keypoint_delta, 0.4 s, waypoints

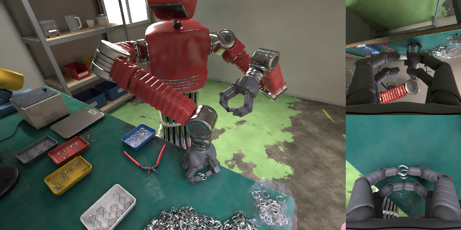R 62 529 368, 0 100 0, -91 0 -42, 17, tips 18 -17 131, 18 16 130, -18 6 130, -18 -7 130. L 186 383 532, -60 67 -44, 59 0 -81, 13, tips 19 15 130, 18 -14 130, -18 -15 130, -18 15 131. Camera 1207, -4 58 81, 100 6 0

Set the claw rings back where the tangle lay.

R491500495481500498516499500t500503499i500496499m500498499r500502499 L500500500497500503502500496t500501500i500499500m500500500r500500500
